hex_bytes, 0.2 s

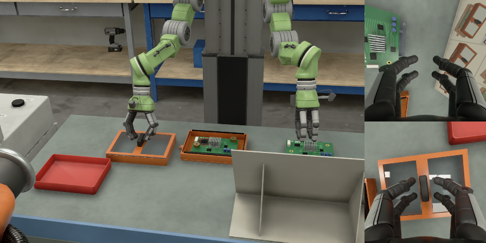R -194 853 1378, -8 93 -37, -96 3 29, 34, tips 19 -26 147, 18 24 146, -18 26 147, -18 -25 147. L 357 781 1218, 0 93 -36, -4 -36 -93, 28, tips 18 22 147, 18 -22 147, -18 -22 147, -18 22 147. Base. Camera 917, -3 50 86, 100 5 0

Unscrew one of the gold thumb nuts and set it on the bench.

8627E67418037EF802BC38008187FF8007F17FF8007EA7FE8008147FC800800800800800800C6A800800800800800800800800800800800800800800800
